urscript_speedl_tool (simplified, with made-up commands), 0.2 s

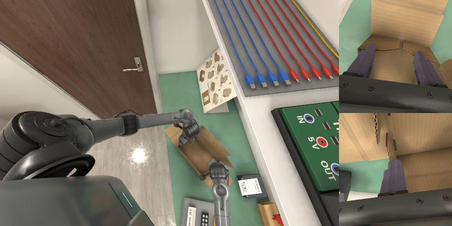R 277 888 39, 26 94 22, -64 0 76, 0. L 102 889 188, -3 100 -3, 77 4 64, 70. Base. Camera 970, 0 92 39, 100 0 0

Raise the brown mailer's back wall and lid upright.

right: speedl(in_tool([0.053, -0.086, -0.106, 0.00, 0.48, 0.06]), a=5)
right: rq_move(255)
left: speedl(in_tool([0.000, 0.000, 0.000, 0.00, 0.00, 0.00]), a=5)
left: rq_move(60)
set_base([0.000, 0.000, 0.00])
